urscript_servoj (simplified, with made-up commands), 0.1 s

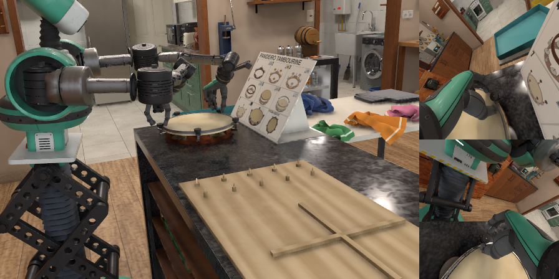R joints 91 14 -89 87 125 -83 -81, 347 81 68, -3 3 -100, -88 48 4, 35, tips 15 22 124, 23 72 125, 7 71 125, -10 40 66, -21 39 59. L joints 98 6 -103 37 78 -116 141, 594 196 70, -1 3 -100, 43 -90 -3, 35, tips 15 -21 124, 23 -72 125, 7 -72 125, -10 -40 66, -21 -39 60. Torso joints 279. Base. Camera 258 -1365 444, 18 94 -30, 98 -20 -6
right: servoj([1.5890, 0.2522, -1.5458, 1.5199, 2.1742, -1.4416, -1.4186])
right: rq_move(163)
right: set_thumb([0.015, 0.022, 0.124])
right: set_index([0.023, 0.072, 0.125])
right: set_middle([0.007, 0.071, 0.125])
right: set_ring([-0.010, 0.040, 0.066])
right: set_little([-0.021, 0.039, 0.059])
left: servoj([1.7056, 0.1108, -1.7987, 0.6393, 1.3659, -2.0231, 2.4574])
left: rq_move(161)
left: set_thumb([0.015, -0.021, 0.124])
left: set_index([0.023, -0.072, 0.125])
left: set_middle([0.007, -0.072, 0.125])
left: set_ring([-0.010, -0.040, 0.066])
left: set_little([-0.021, -0.039, 0.060])
set_torso([0.279])
set_base([0.000, 0.000, 0.0000])

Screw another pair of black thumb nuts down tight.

right: servoj([1.5865, 0.2578, -1.5464, 1.5221, 2.1722, -1.4420, -1.4213])
right: rq_move(182)
right: set_thumb([0.015, 0.028, 0.124])
right: set_index([0.023, 0.067, 0.125])
right: set_middle([0.006, 0.066, 0.125])
left: servoj([1.7010, 0.1079, -1.8001, 0.6299, 1.3623, -2.0177, 2.4506])
left: rq_move(180)
left: set_thumb([0.015, -0.027, 0.124])
left: set_index([0.023, -0.067, 0.125])
left: set_middle([0.007, -0.066, 0.125])
set_base([0.000, 0.000, -0.0002])
